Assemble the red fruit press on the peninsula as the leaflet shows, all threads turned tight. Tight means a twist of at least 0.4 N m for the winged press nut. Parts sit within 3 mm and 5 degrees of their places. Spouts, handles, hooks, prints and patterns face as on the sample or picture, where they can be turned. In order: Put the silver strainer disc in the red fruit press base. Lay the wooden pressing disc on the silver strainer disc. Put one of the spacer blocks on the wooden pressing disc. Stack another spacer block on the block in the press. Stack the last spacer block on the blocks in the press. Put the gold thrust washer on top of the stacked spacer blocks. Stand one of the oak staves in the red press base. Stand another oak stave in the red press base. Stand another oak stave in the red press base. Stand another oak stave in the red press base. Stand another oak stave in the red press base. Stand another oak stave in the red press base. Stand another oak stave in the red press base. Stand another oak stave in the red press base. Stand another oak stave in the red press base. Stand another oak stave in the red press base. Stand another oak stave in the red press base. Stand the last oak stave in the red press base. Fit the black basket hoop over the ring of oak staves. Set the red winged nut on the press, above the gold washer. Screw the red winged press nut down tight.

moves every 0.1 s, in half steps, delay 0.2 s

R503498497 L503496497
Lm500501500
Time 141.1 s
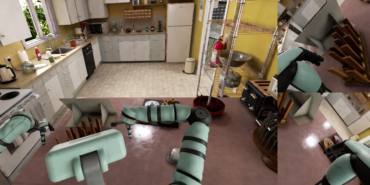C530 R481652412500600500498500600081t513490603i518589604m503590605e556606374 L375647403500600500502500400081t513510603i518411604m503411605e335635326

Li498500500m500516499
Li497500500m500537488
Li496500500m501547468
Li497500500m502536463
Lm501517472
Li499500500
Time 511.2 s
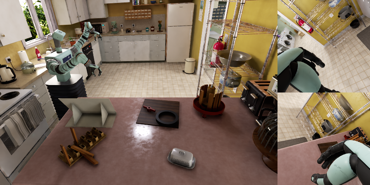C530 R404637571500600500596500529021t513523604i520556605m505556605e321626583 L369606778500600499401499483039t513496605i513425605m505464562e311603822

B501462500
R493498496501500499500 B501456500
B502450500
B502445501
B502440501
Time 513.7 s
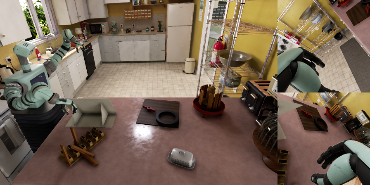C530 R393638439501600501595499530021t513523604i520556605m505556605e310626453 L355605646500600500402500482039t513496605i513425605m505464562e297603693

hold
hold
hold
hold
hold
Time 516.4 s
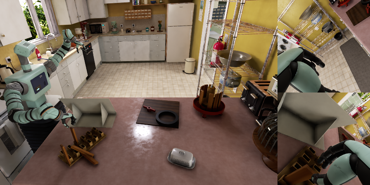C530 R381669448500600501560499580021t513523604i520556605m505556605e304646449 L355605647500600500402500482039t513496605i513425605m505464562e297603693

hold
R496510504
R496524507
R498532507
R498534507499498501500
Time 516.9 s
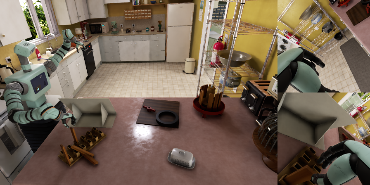C530 R381671449500600500560500580021t513523604i520556605m505556605e303648449 L355605647500600500402500482039t513496605i513425605m505464562e297603693

R497530503
R496522501
R497512503
hold
hold
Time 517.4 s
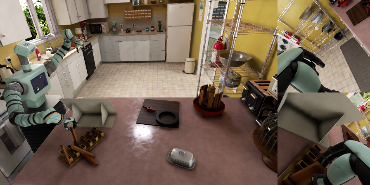C530 R381679450499600500559500581021t513523604i520556605m505556605e302652449 L355605647500600500402500482039t513496605i513425605m505464562e297603693

R497496500
Rt500503500i500498500m500498500
Rt500505500i500496500m500495500
hold
Rt500504500i500496500m500495500
Rt500504500i500496500m500495500
Ri500496500
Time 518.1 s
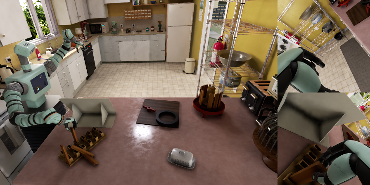C530 R381679450499600500559500581013t513527604i520553605m505552605e302652449 L355605647500600500402500482039t513496605i513425605m505464562e297603693

Rt500502499i500499500m500499499
Rt500509497i499497499m500497498
Rt501516494i499494498m500493497
Rt501517493i499493497m499492496
Rt502517494i499492497m499491496
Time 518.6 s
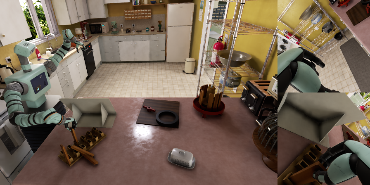C530 R381679450499600500559500581007t513530604i520550605m505549605e302652449 L355605647500600500402500482039t513496605i513425605m505464562e297603693

hold
hold
R499492501
R499488501
R497484500
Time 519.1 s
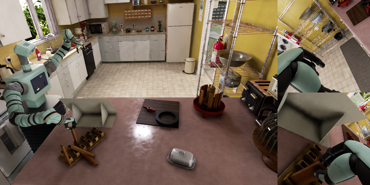C530 R381679450500600500559500581006t513531604i520549605m505549605e302651449 L355605647500600500402500482039t513496605i513425605m505464562e297603693

R497482500
R497480503
R497478503
hold
R497494500
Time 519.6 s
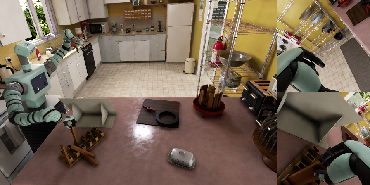C530 R381675450500600500559500581005t513531604i520550605m505549605e303649449 L355605647500600500402500482039t513496605i513425605m505464562e297603693

hold
hold
R497478500
R496456498500502500500
R488434490501510499500
R476418478501520499500
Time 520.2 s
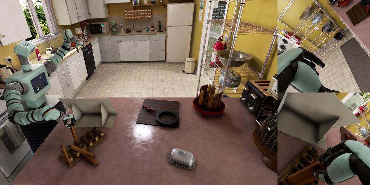C530 R381670450499600500560500580005t513531604i520550605m505549605e303647449 L355605646500600500402500482039t513496605i513425605m505464562e297603693

R467412468500528500500
R461412462500534500500
R461412459500534500500
R463412461500534500500
R463412461500532500500
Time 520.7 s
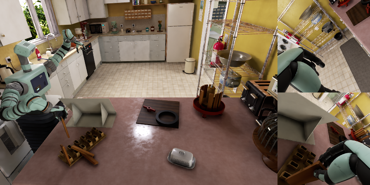C530 R373647440500600500579500562005t513531604i520550605m505549605e294635443 L355605646500600500402500482039t513496605i513425605m505464562e297603693

R463412461500532500500
R461410462500532500500
R461412462500530500500
R461414462500528500500
R464420465499526499500
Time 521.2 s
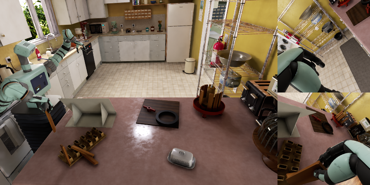C530 R363623429500600501594500535005t513531604i520550605m505549605e288621441 L355605646500600500402500482039t513496605i513425605m505464562e297603693

R474436473499522499500
R482454481499516501500
R489476491
hold
Rt501516493i498492497
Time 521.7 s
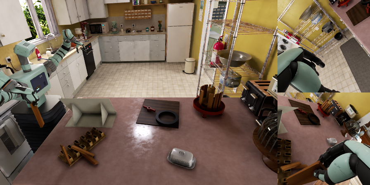C530 R357609422500600500598500518005t513531604i520550605m505549605e288612443 L355605647500600500402500482039t513496605i513425605m505464562e297603693

hold
hold
R497496503 B500504500
B499511500
B498520501
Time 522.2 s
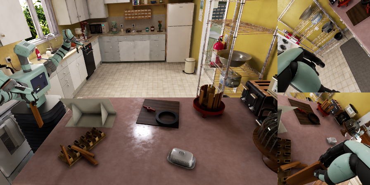C530 R357609422500600500598500518005t513531604i519550605m505549605e288612444 L355605646500600500402500482039t513496605i513425605m505464562e297603694

B497528501
B497535502
B496542502
B496548502
B495554502
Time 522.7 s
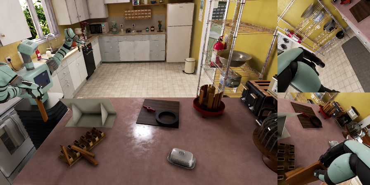C530 R359609440500600500598500519005t513531604i519550605m505549605e289612461 L355605664500600500402500481039t513496605i513425605m505464562e296604711

B495559502
B495563502
B494565503
Rt500515494 B493568503
B494569503
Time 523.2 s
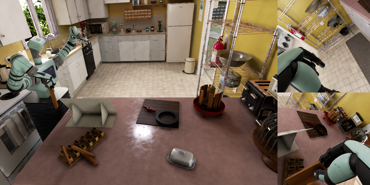C530 R361609474500600500598500520005t513531604i519550605m505549605e291612494 L356605698500600500402500481039t513496605i513425605m505464562e297603744

B494569503
B494568503
B494566502
B494564502
B494561503
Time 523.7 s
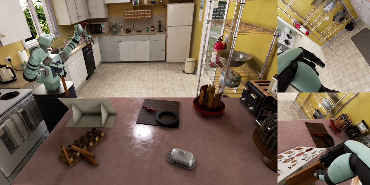C530 R363609514500600500598500521005t513531604i519550605m505549605e293612533 L355605738500600500402500480039t513496605i513425605m505464562e296603782

B495556503
B496551502
B496545501
B496538501
B497531501
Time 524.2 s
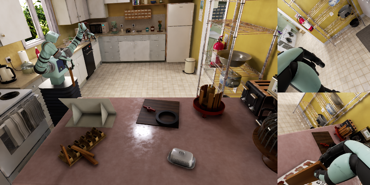C530 R364608545500600500598500522005t513531604i519550605m505549605e294612563 L355605770500600500402500479039t513496605i513425605m505464562e295603813

B498523501
B499515501
B500507501
B501502500
B504500500
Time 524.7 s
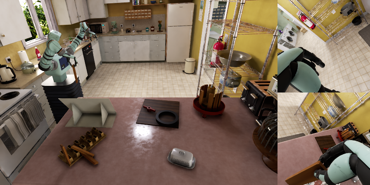C530 R364608557500600500598500522005t513531604i519550605m505549605e295612575 L354605781500600500402500479039t513496605i513425605m505464562e295603824

B509499500
B513499501
B517500501
B521500501
B526500501
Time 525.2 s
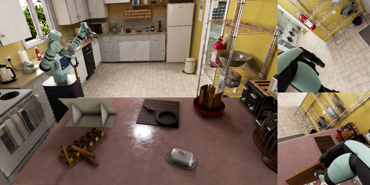C530 R369609555500600500598500522005t513531604i519550605m505549605e300612574 L359605779500600500402500478039t513496605i513425605m505464562e300603824

B529500501
B533500501
B538500503
B541499503
B544498501
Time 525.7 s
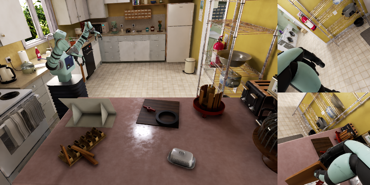C530 R383606558501600499597499523005t513531604i519550605m505549605e319612574 L371604782501600499403501478039t513496605i513425605m505464562e317603822

B547498500
R526504495500502500500 B550499501
R515494505 B552499502
B554500502
R501494499 B556500503
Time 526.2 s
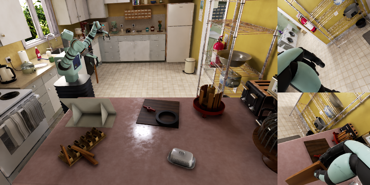C530 R415609553500600500597500523005t513531604i519550605m505549605e350612573 L402605776499600500403500477039t513496605i513425605m505464562e345604819

B559500503
B561499503
B564499502
B566499502
R509500492 B567499503
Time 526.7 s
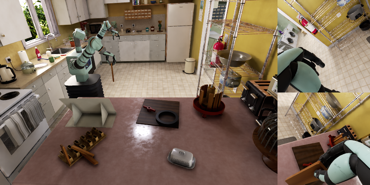C530 R449608553500600500597500524005t513531604i519550605m505549605e384612571 L434605776500600500403500476039t513496605i513425605m505464562e377604817

B568499503
B571499504
R483504483 B571498503
R473502487 B571497503
R473496504 B570498503
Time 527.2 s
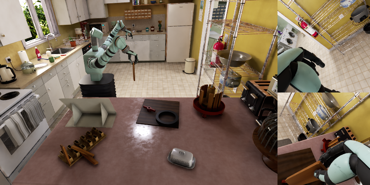C530 R493609551499600500597501525005t513531604i519550605m505549605e420613567 L474606775499600500403499475039t513496605i513425605m505464562e411603816

B569499503
B569500503
B569500503
B569500503
B568500503
